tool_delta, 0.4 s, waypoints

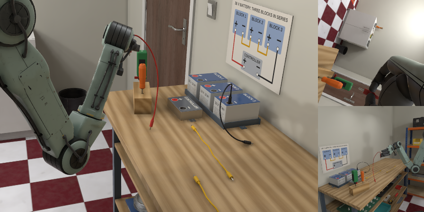R -81 358 1302, 54 34 77, -81 -3 58, 0, tips 23 43 129, 25 66 131, 8 55 75, -14 52 67. Base. Camera 1530, 2 40 91, 100 -4 0

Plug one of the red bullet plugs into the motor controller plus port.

R536499513t501510495i502489493m500500500r500500500
